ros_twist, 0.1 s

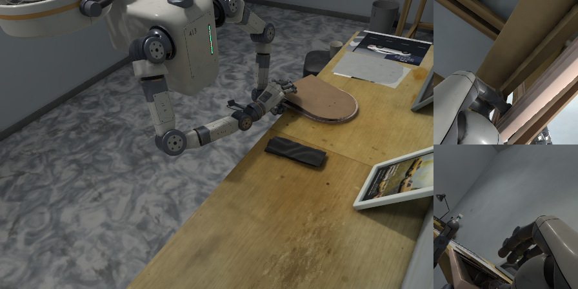R 315 189 855, 28 84 -47, 15 45 88, 30, tips 15 25 124, 21 69 125, 4 69 126, -13 70 122, -27 71 109. L 303 206 825, 39 -45 80, -83 20 52, 59, tips 21 30 115, 22 -49 122, 5 -40 64, -10 -37 59, -21 -38 54. Camera 766 -734 1566, -49 55 -68, 80 59 -9

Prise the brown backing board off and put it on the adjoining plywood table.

right_twist: {linear: {x: -0.056, y: 0.011, z: -0.001}, angular: {x: 0.00, y: 0.00, z: 0.00}}
right_gripper: {position: 0.031}
right_thumb: {thumb_x: 0.000, thumb_y: 0.000, thumb_z: 0.000}
right_index: {index_x: 0.000, index_y: 0.000, index_z: 0.000}
right_middle: {middle_x: 0.000, middle_y: 0.000, middle_z: 0.000}
right_ring: {ring_x: 0.000, ring_y: 0.000, ring_z: 0.000}
right_little: {little_x: 0.000, little_y: 0.000, little_z: 0.000}
left_twist: {linear: {x: 0.000, y: 0.000, z: 0.000}, angular: {x: 0.00, y: 0.00, z: 0.00}}
left_gripper: {position: 0.059}
left_thumb: {thumb_x: 0.000, thumb_y: 0.000, thumb_z: 0.000}
left_index: {index_x: 0.000, index_y: 0.000, index_z: 0.000}
left_middle: {middle_x: 0.000, middle_y: 0.000, middle_z: 0.000}
left_ring: {ring_x: 0.000, ring_y: 0.000, ring_z: 0.000}
left_little: {little_x: 0.000, little_y: 0.000, little_z: 0.000}
